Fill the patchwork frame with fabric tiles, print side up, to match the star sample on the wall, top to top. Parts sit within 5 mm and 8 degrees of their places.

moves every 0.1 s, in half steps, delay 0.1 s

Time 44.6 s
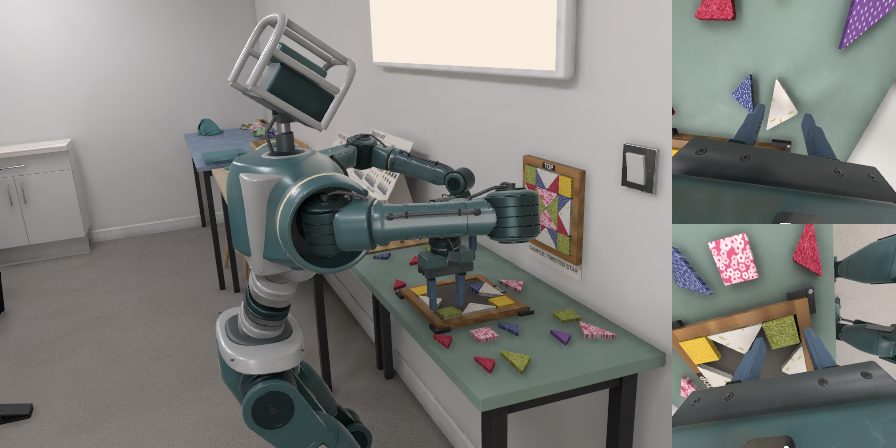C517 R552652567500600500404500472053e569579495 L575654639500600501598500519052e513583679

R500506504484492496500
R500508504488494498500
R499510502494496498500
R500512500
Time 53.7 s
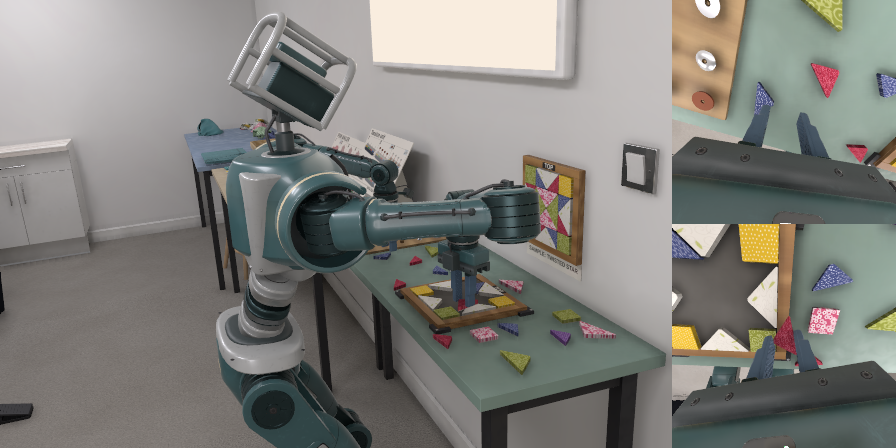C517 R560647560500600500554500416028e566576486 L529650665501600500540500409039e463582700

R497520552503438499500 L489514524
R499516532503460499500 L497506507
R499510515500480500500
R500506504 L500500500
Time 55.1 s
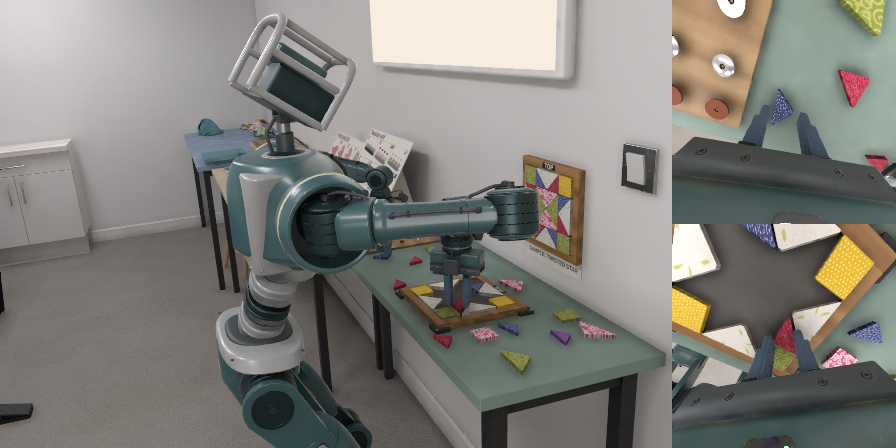C517 R559654571500600500588500452028e570580499 L525656672500600500542500409039e458584700

R500504496 L500512500
R499502497500500500510 L500508500500500500481
R500500500500500500506
hold
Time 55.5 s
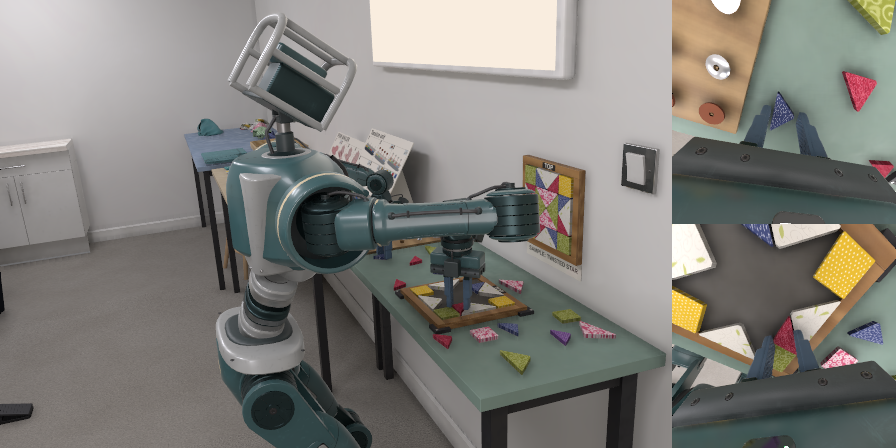C517 R559655571500600500588500452033e569580498 L525659672500600500542500409032e458584700

hold
L500498500
R500492500 L500486500
R500480500500500500516 L500472500500502500490
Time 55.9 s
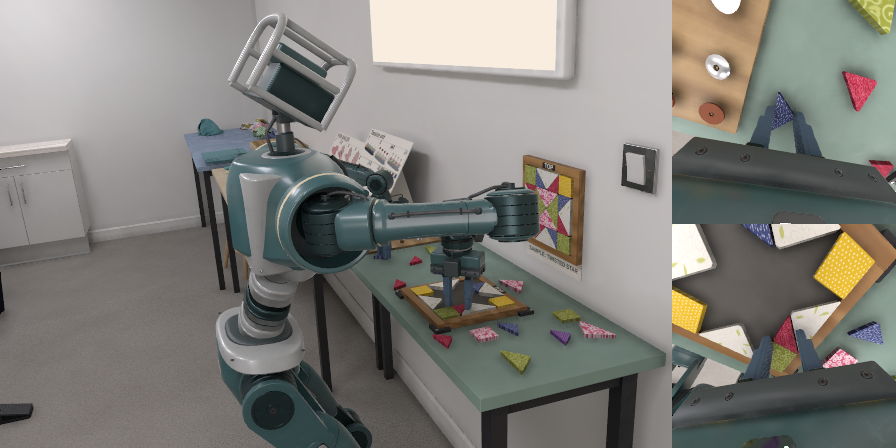C517 R559655571500600500588500452034e569580498 L525659672500600500542500409028e458584700

R505470498500502500500 L502458494
R516464497500506500500 L506450483500506500500
R539468493501518498500 L515456459500516500500
R565476486501528498500 L526468431500526500500
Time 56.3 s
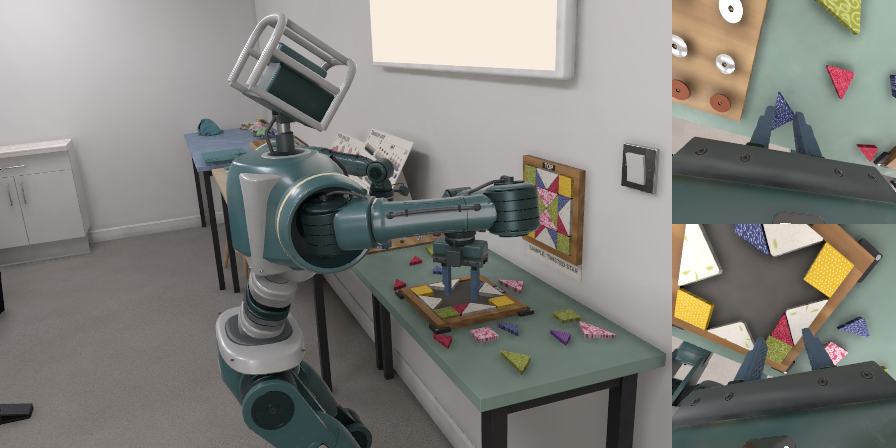C517 R560649570500600500587500450050e569577497 L526650670500600500540500408028e458583700

R591488480501540498500 L535482406500534500500
R604498479501548496500 L541494389500540500500e610482486
R609506477501550496500e497502490 L544500382500542500500e628482471
R612510476504550495500e500504500 L544500378498544499500e625488461
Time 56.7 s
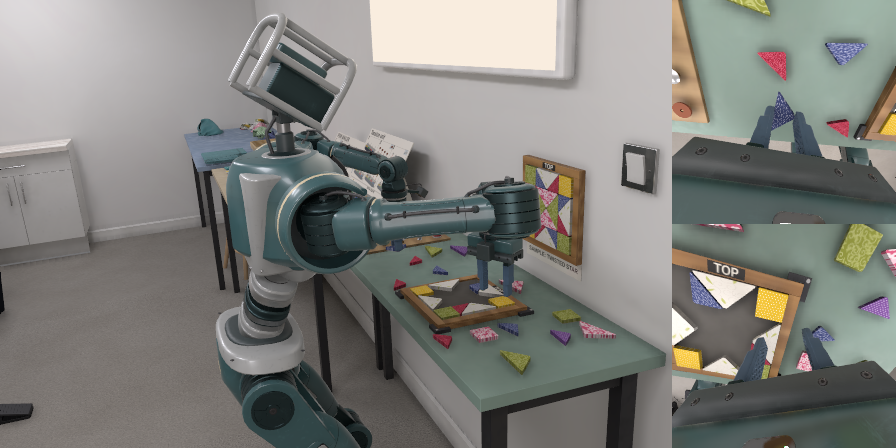C517 R582646566502600501565499424050e568577493 L535645648500600501512501401028e476580698

R613518476504550495500 L544504378498544499500e625494446
R608524479501548496500 L543510379498544499500e618500435
R592526481501542496500 L545514380498544499500e612506424
R574526485503534497500 L543518386500542500500e602510414
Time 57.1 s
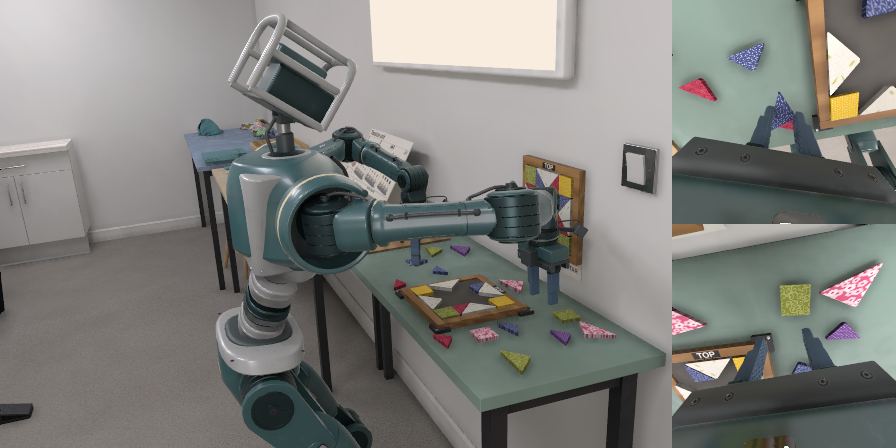C517 R606650561505600501533499406050e569579494 L544647620500600500478500403028e504578686

R548520490501522496500 L536520398501536498500e581510421
R523516496501510496500 L530520419499530497500
R508506501 L519514449498518499500
L509510476498508499500
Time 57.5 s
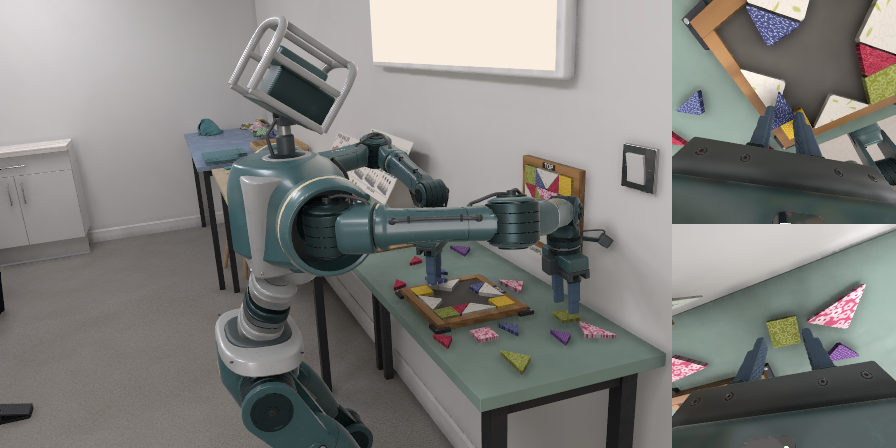C517 R615654559507600502519500402050e569583497 L551651601501600501455501411028e523581669

L505506493
hold
L500500500
hold
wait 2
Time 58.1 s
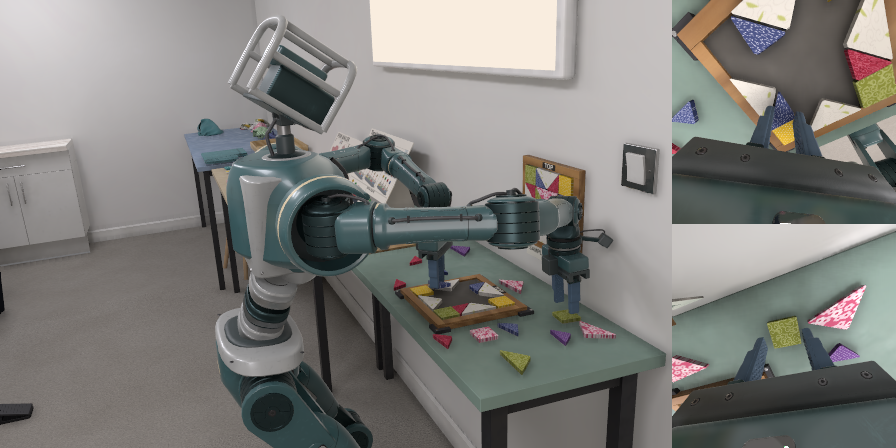C517 R615654559507600502519501402050e569583497 L553652598501600500452500412028e525582666

R500510500 L499508502500502500500
R501518498499502502500 L499516502
R501520498 L499514504
R500518500 L499508504
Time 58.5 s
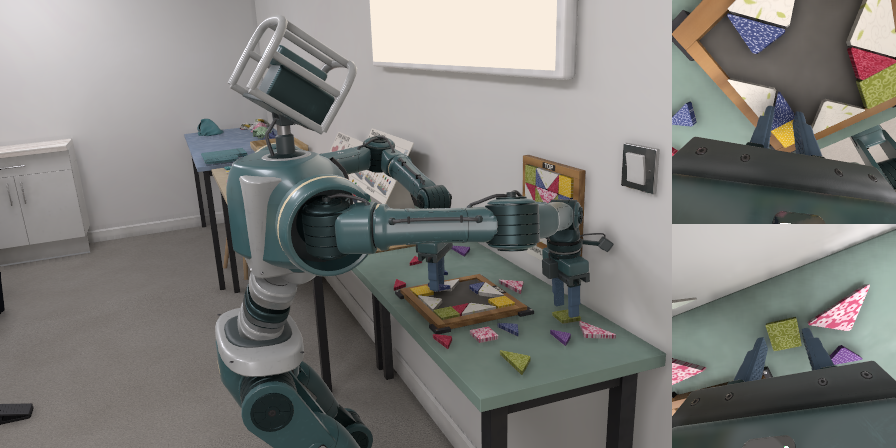C517 R615656559506600502519500402050e569584498 L553654598501600500451500413028e525583666

R500514500
R500508500498500499485 L500500500500500500510
L500500500500500500506
hold
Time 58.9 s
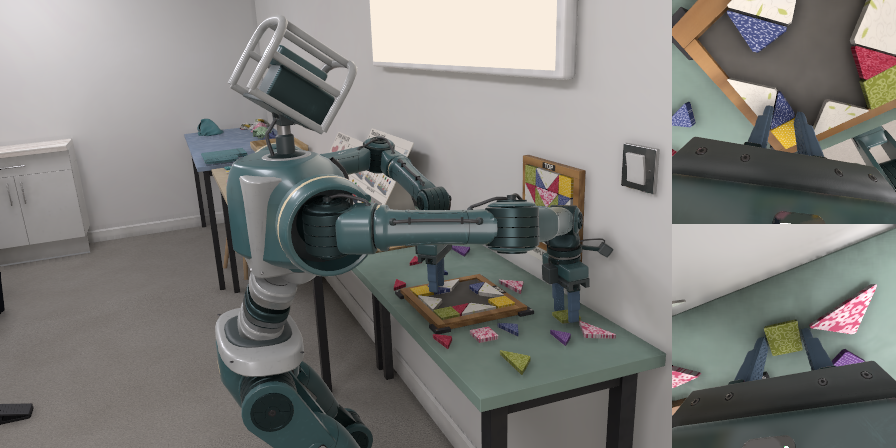C517 R615659559507600501519500402048e570585499 L552655599501600500451501413031e525583667

hold
R500498500 L500498500
R500486500 L500490500
R497472501 L500480500500500500505
R496458505 L500472506500504500500
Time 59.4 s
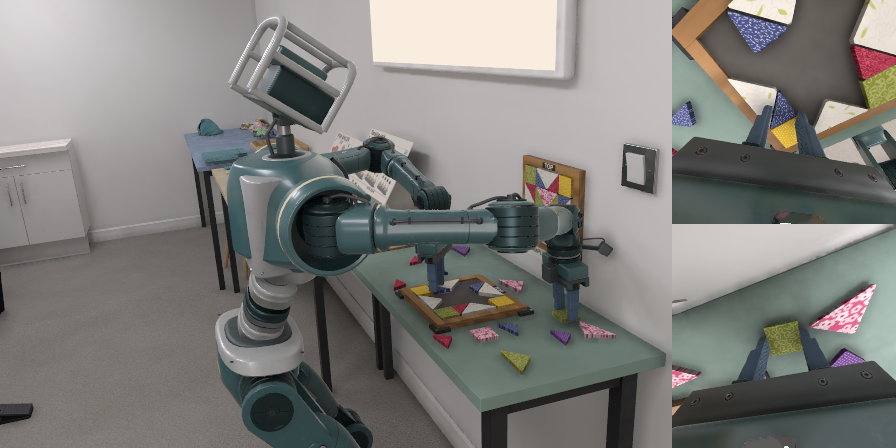C517 R615658559507600501519500402043e570585499 L552654599501600500451500413034e524583667

R491448514 L497466518500512500500
R472454534500498500500 L497468542500528500500
R453466557502496501500 L494476568500546500500
R436482579500494500500 L492488595502564501500
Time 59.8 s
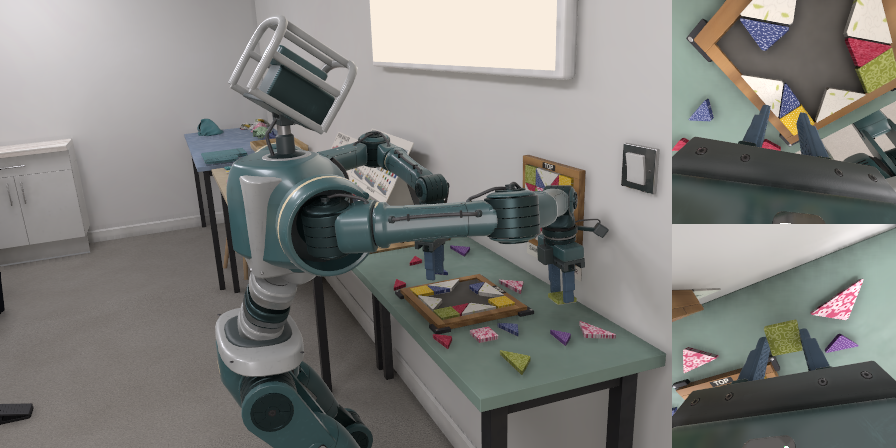C517 R614649562507600501519500402043e570580499 L552648601501600500445500417039e521580671

R425494593500494500500 L492498612502576501500e425496568
R421504598500494500500 L492506619500582500500e415496567
R421508598500494500500 L489512620500584500500
R421516598500494500500 L490518618502584501500
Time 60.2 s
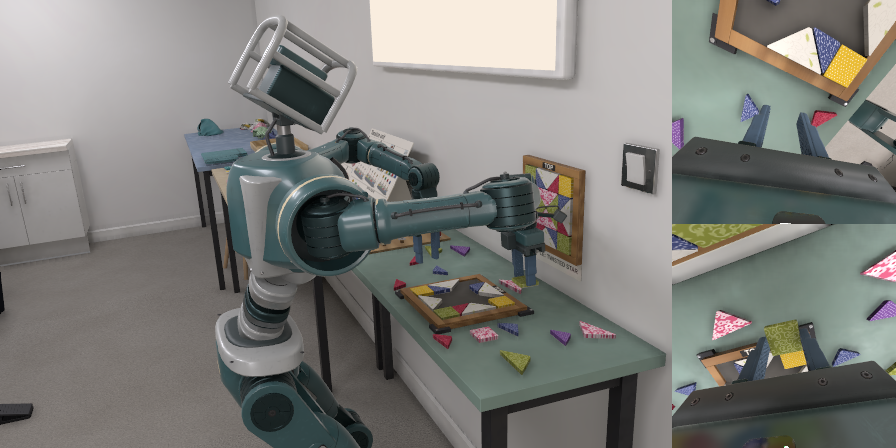C517 R599645580507600502523500403043e571579510 L550646624501600500411501454039e505579686

R422520595502494501500e493502583 L491522616502580501500
R433520582502496501500e490508573 L493524600500570500500
R448518566502496501500e489514558 L494524579500558500500
R466516541e492510540 L496520550502538501500
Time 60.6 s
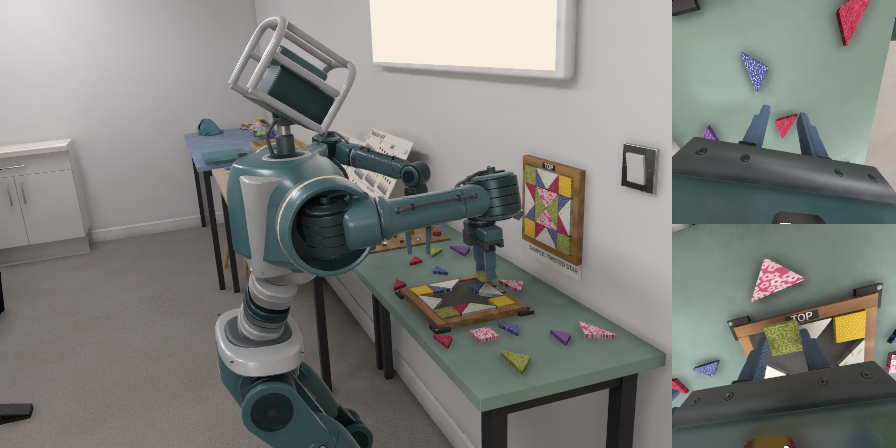C517 R579649603507600502527500404043e569580528 L548650652501600499402501519039e488582695

R484512520 L499514525502518501500
R495506507500500500500
L499502502
L500500500
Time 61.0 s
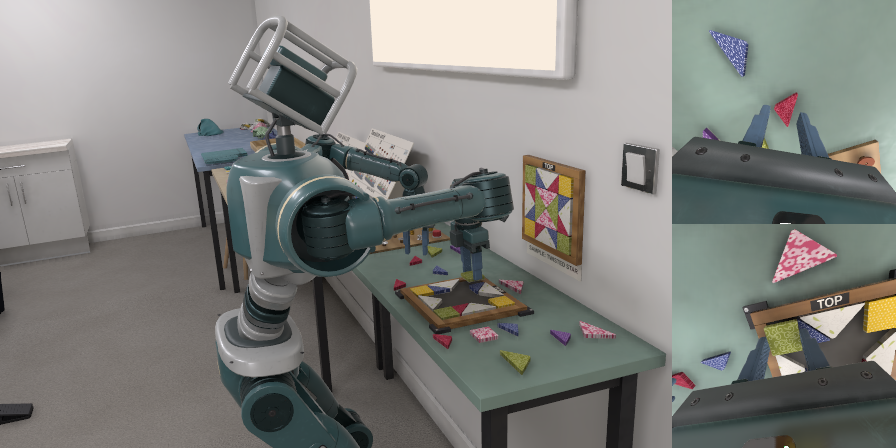C517 R575652609506600502528500404043e568581533 L547654659500600500407500537039e484583696

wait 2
R498502499
R496504499 L500502500
R499508497 L500508500
R501510498 L500516500
